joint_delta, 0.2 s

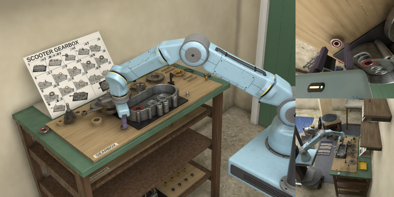R joints -32 54 1 65 -20 71 133, 610 357 47, 0 1 -100, 87 -50 0, 45. Torso joints 465. Camera -407 1078 847, 66 -56 -50, -68 -73 -8

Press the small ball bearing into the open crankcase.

R497507500510507480509500
